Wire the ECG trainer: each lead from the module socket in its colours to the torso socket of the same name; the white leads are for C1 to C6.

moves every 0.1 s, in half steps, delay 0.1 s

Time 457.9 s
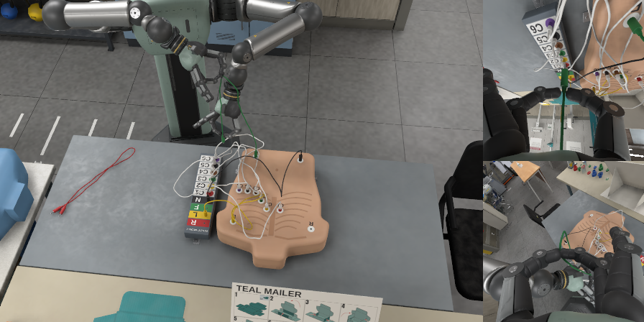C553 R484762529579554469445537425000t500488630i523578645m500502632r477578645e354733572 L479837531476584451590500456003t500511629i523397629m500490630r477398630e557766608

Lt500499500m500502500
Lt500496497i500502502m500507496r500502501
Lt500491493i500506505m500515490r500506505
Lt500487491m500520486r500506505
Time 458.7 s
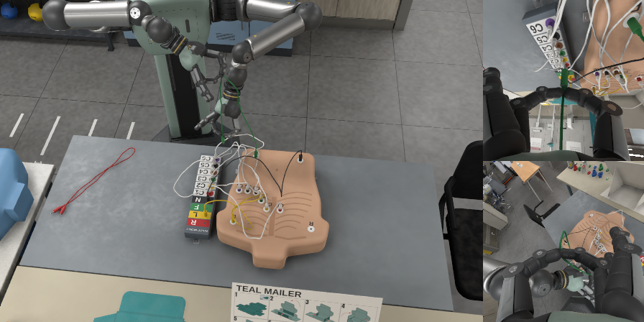C553 R484762529579554469445537425000t500488630i523578645m500502632r477578645e354733572 L479837531476584451590500456001t500510629i523405636m500491631r477406636e557766608

R496498501 L498498499500498500500r500507504
R493502489500498500500 L491498482r500507504
R487506474500494502500 L486498460500496500500i500504502r500507504e473492467
R481510455502492501500 L479502439500488500500i500504502r500507504e457488451
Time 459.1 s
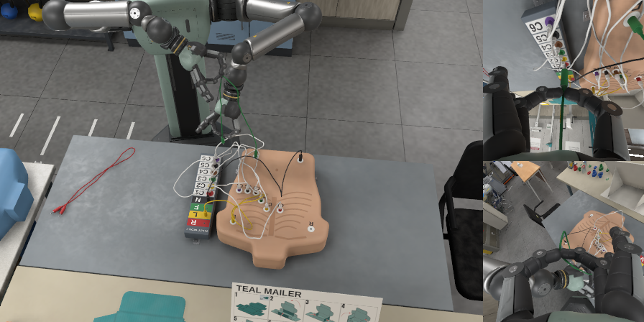C553 R483762527579554470446536424000t500488630i523578645m500502632r477578645e354735571 L478837528476584450590500457001t500510629i523411640m500491631r477414641e554765605

R472514439502490501500 L475504426500480500500i500504502r500506503
R466522422500488502500 L471506417498470500500i500505503r500505502
R463532410501488504500 L468508413498462500500
R462542406501490504500 L469512415498458500500
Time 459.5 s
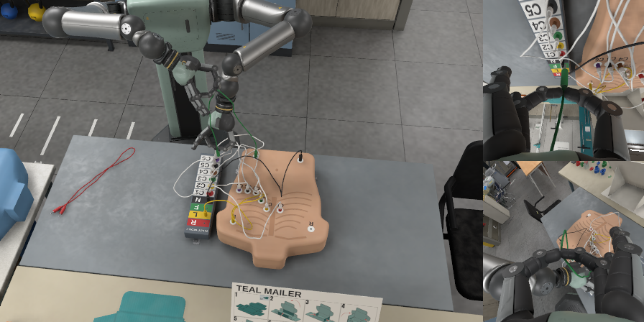C553 R477768509580556478452536420000t500488630i523578645m500502632r477578645e355740567 L472839508487583446598501478001t500510629i523417643m500491631r477422645e540764590

R463550408500490502500 L472518422498460499500e405502435
R466558414500490502500 L477524434498464499500
R466564414500490502500 L479528439496466501500
R470570421500492502500 L483536447498470500500
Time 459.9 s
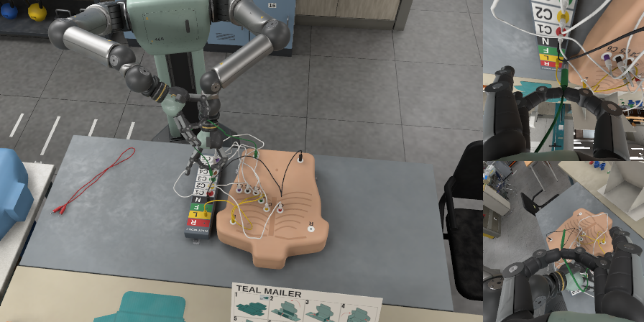C553 R469781489580558485458536417000t500488630i523578645m500502632r477578645e360748562 L467845492503583444600501506001t500510629i523418644m500491631r477423645e521766578

R473576424500492502500 L486542454498476500500
R475578432500492502500 L488546462498486499500
R479578441500492502500 L490550469498492499500
R483570455500494502500 L493552481
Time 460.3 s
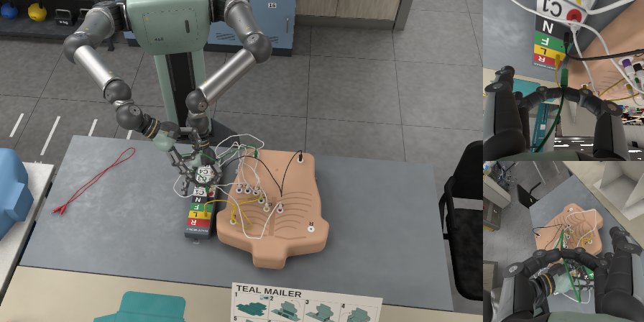C553 R464796474580559490463537415000t500488630i523578645m500502632r477578645e372760556 L465854483510583445598501519001t500510629i523418644m500491631r477423645e508774572

R487560466500494502500 L498550490
R492542477500496502500 L499540496
R495532489499496502500 L498532500
R496514499e529532499 L499516504
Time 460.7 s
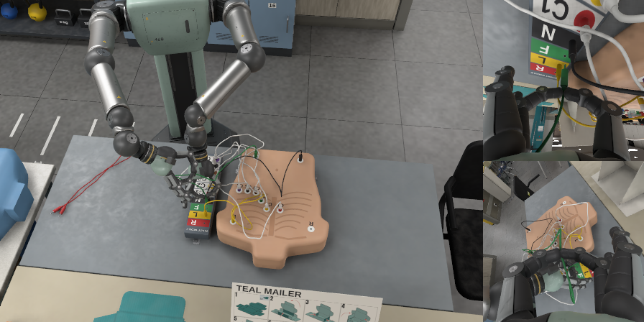C553 R462809466580560495466537413000t500488630i523578645m500502632r477578645e385772555 L464865480510583445598501520001t500510629i523418644m500491631r477423645e506780571

R497504505e512518499
hold
L500498502
hold
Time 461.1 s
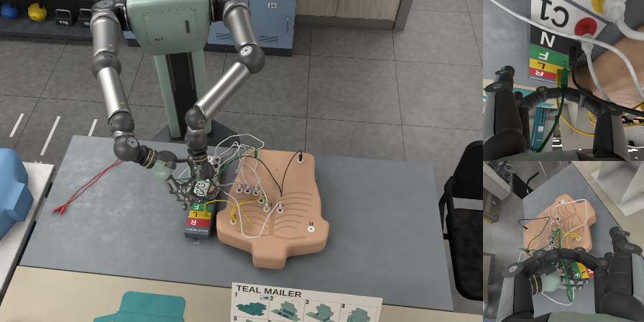C553 R461810466580560495467536413000t500488630i523578645m500502632r477578645e385772555 L464866481510582444598501519001t500510629i523418644m500491631r477423645e506781571

hold
hold
L501498504
hold
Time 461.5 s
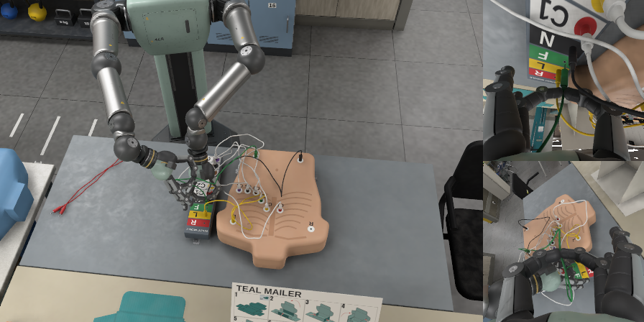C553 R462810466580560495467536413000t500488630i523578645m500502632r477578645e385772555 L464866481510582444598501519001t500510629i523418644m500491631r477423645e506781571

hold
hold
L500498502
R498500509
R498504509 L500500500
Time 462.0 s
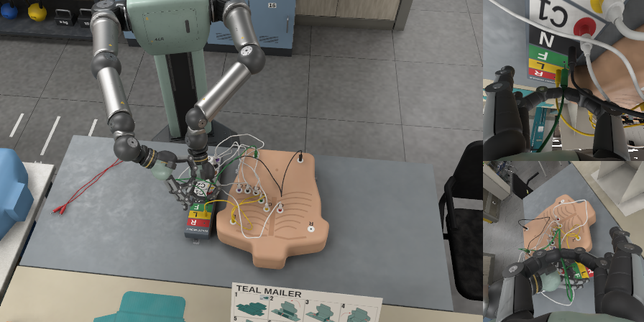C553 R462810466580560495467536413000t500488630i523578645m500502632r477578645e385772555 L464866481510582444598501519001t500510629i523418644m500491631r477423645e506781571

R498508509 L498504499
R498510509 L498506500
R498510507 L499506502
R498510507 L499506502e489500499
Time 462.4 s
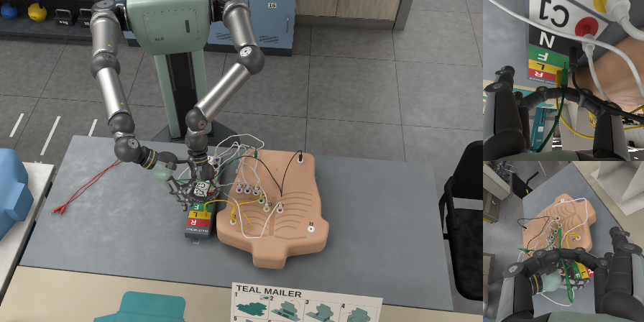C553 R462812466580560495467536413000t500488630i523578645m500502632r477578645e384773554 L464867480510582444598501519001t500510629i523418644m500491631r477423645e506782571

R498508509 L500506502e491504498
R498506507 L500504502e494506500
R498504507 L501506504
hold
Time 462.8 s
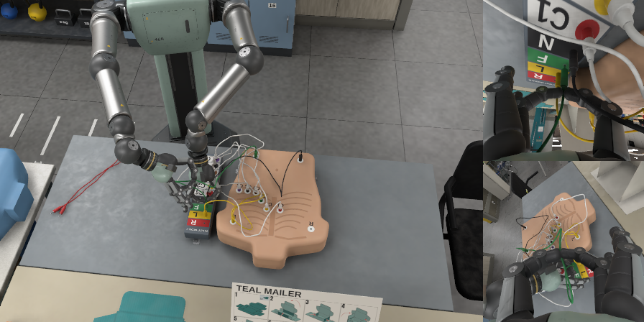C553 R461814466580560495467536413000t500488630i523578645m500502632r477578645e384774554 L464868480510582444598501519001t500510629i523418644m500491631r477423645e505781570

hold
hold
hold
L499506504t500485489i500499499m500524483r500499500
L499508504t500478482m500532471r500498499
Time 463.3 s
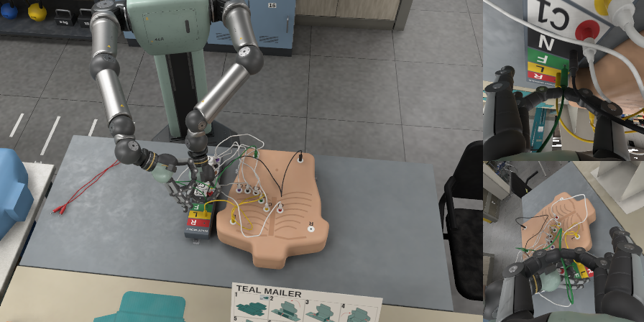C553 R461814466580560495467536413000t500488630i523578645m500502632r477578645e384774554 L464869480510582444598501520001t500510629i523419644m500491631r477422645e505781570

L499512504t500477480i500500499m500534467r500499500
L499516504i500502501
L499516502t500476479i500503501m500535466r500501500
L499516504i500503502
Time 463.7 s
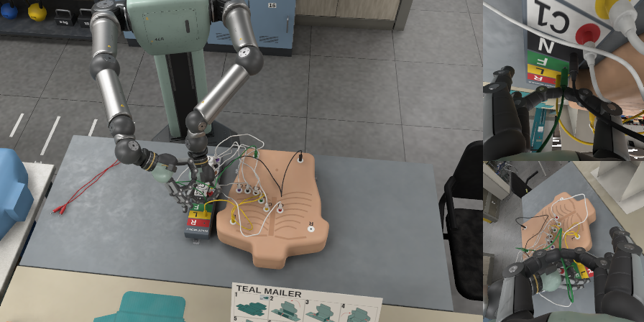C553 R461814466580560495467536413000t500488630i523578645m500502632r477578645e384774554 L464870480510582444598501520001t500510629i523420644m500491631r477421645e505782570

L501520504i500503501r500501500
L501524504
L501528504
L501530504
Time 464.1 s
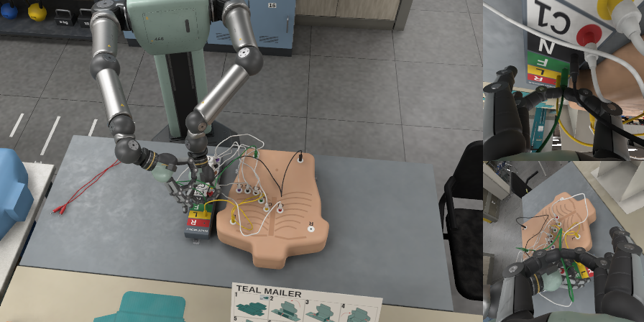C553 R461814466580560495467536413000t500488630i523578645m500502632r477578645e384774554 L464871480510582444598501520001t500510629i523423645m500491631r477422645e504783570

L499528504
L501532504
L501536504
L501540504
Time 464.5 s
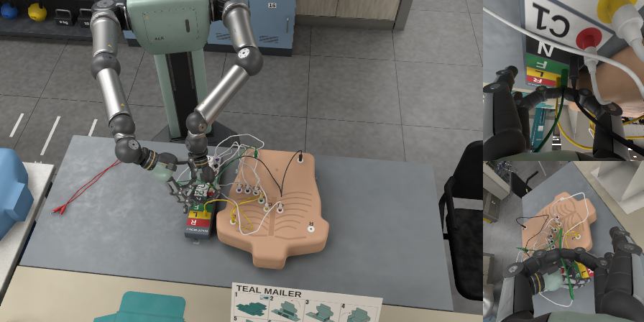C553 R461814467580560494467536413000t500488630i523578645m500502632r477578645e384774554 L464871480510582443598501520001t500509629i523423645m500491630r477422645e504784570

L499544504
L500502498500500500500
L500502500502500501500
hold
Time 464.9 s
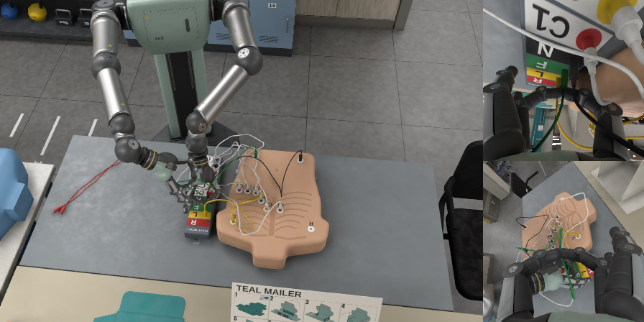C553 R461815466580560495466536413000t500488630i523578645m500502632r477578645e384775554 L464871480510582443598501519001t500510629i523423645m500491631r477422645e505784570

L500504502500500500500
hold
hold
hold
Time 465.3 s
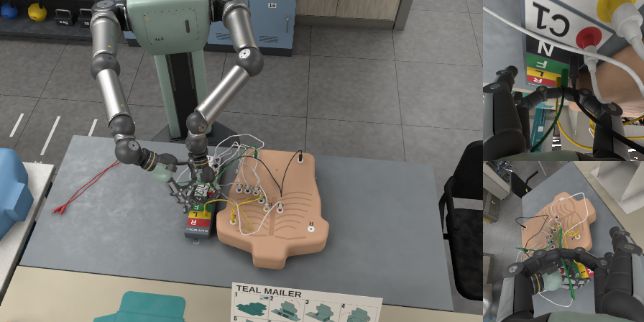C553 R461814466580560495467536413000t500488630i523578645m500502632r477578645e384774554 L464871480510582444598501519001t500510629i523423645m500491631r477422645e505784570

L500498502
hold
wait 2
L500498502
hold
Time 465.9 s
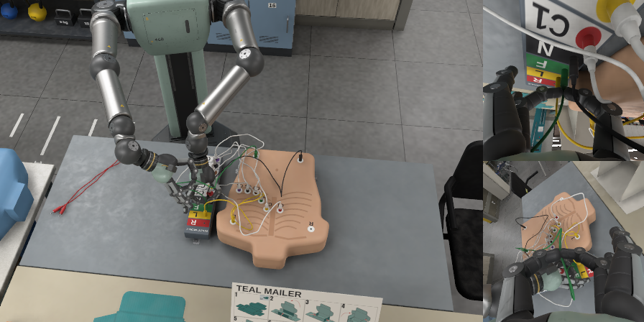C553 R461814466580560495467536413000t500488630i523578645m500502632r477578645e384774554 L464871480510582444598501520000t500510630i523423645m500492631r477422645e505783570

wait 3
Lt500481484i500494497m500529474r500495498
Lt500494494i500484491m500513490r500484492
Lt500505499i500484491m500497498r500480489
Lt500507500i500482488m500493499r500484489
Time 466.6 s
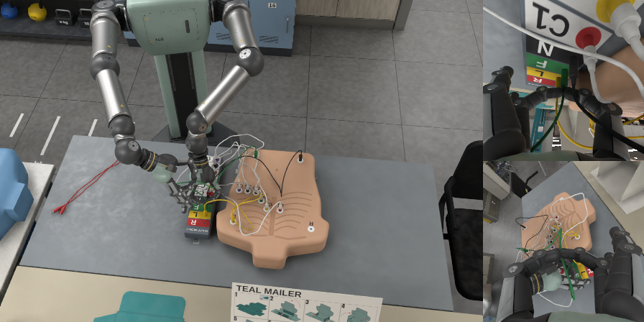C553 R461814466580560495467536413000t500488630i523578645m500502632r477578645e384774554 L464871480510582444598501520001t500511629i523411639m500492630r477409638e505783570

Lt500507500i500487490m500492500
Li500491493r500496496
L499498504t500502500i500495496m500498501
R496500507 L499496504r500495496
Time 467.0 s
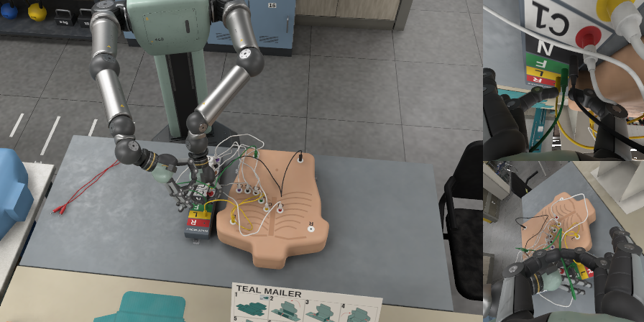C553 R461814466580560495467536413000t500488630i523578645m500502632r477578645e384774554 L464871480510582444598501520014t500517629i523398629m500485630r477405636e505783570

R484504512500500502500 L497484511502500500500t500504500m500497500
R471512517503498503500 L495468522m500496500
R456524523505496505500 L490448533r500496497
R449540525506496509500 L488434542r500496496
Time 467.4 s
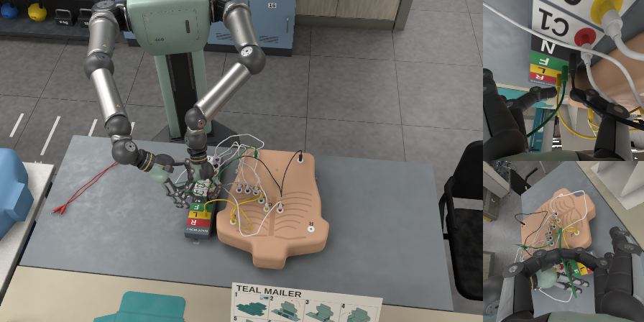C553 R454819468578563498467538413000t500488630i523578645m500502632r477578645e377771554 L462863485510582444598501519021t500520629i523397629m500481631r477400632e508779571

R444558524507494511500 L482426550
R446574524509494510500 L477426557e506454509
R451590520509494510500 L472430561e500454508
R461592518507494511500 L469440557e496462507
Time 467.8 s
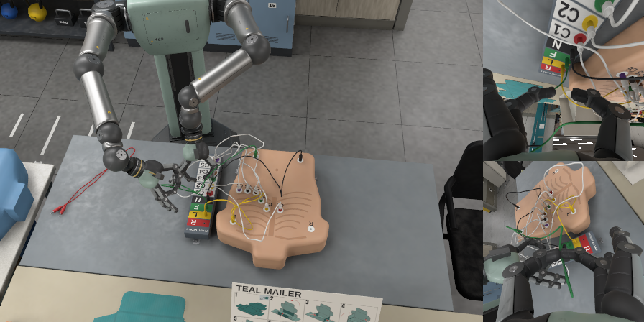C553 R444834472573568504468540414000t500488630i523578645m500502632r477578645e370775553 L458849496510582444598501519022t500520629i523397629m500481631r477398629e511769574

R472580513506496509500 L479464538
R482572509506496507500 L488482519
R491556506503496505500
R498540507501498504500t500506496m500489493
